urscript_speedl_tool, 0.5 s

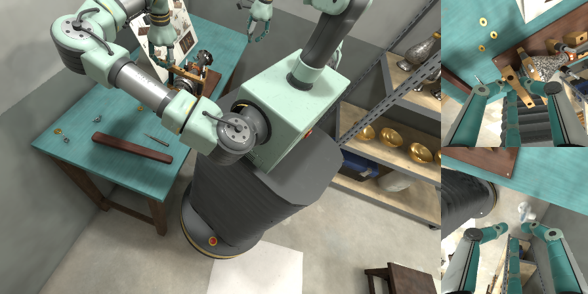R 236 491 914, 0 100 0, 53 0 85, 27, tips 0 -22 147, 18 11 147, -18 10 147. L -106 516 676, 8 100 0, 32 -3 95, 9, tips 0 18 147, 6 -8 143, -5 -8 143. Base. Camera 1522, 15 83 54, 98 -18 0

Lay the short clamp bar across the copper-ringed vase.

speedl(in_tool([0.000, 0.001, 0.000, 0.00, 0.00, 0.00]), a=5) # right
rq_move(207) # right
set_thumb([0.000, 0.000, 0.000]) # right
set_index([0.000, 0.000, 0.000]) # right
set_middle([0.000, 0.000, 0.000]) # right
speedl(in_tool([-0.032, 0.199, -0.043, -0.03, -0.01, 0.02]), a=5) # left
rq_move(245) # left
set_thumb([0.000, 0.000, 0.000]) # left
set_index([0.000, 0.000, 0.000]) # left
set_middle([0.000, 0.000, 0.000]) # left
set_base([0.000, 0.000, 0.000])
